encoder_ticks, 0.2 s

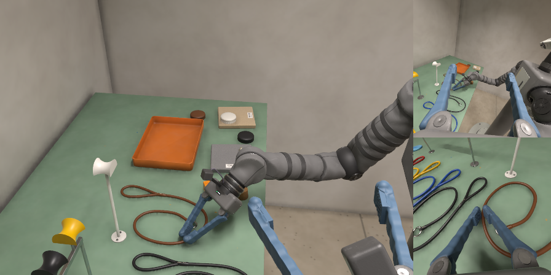R joints 19 14 -32 101 -163 66 -32, 588 14 820, 54 60 -59, 74 -67 0, 5. L joints 14 52 46 119 -75 106 -49, 323 336 1304, 28 -96 -7, -95 -29 12, 124. Camera 366 664 1609, 21 -80 -57, -97 -25 -1
2266,2209,1684,3195,195,2798,1683,5,2207,2642,2576,3403,1192,3254,1495,124

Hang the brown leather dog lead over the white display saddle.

2284,2231,1681,3233,208,2838,1682,0,2207,2642,2576,3403,1192,3254,1495,124
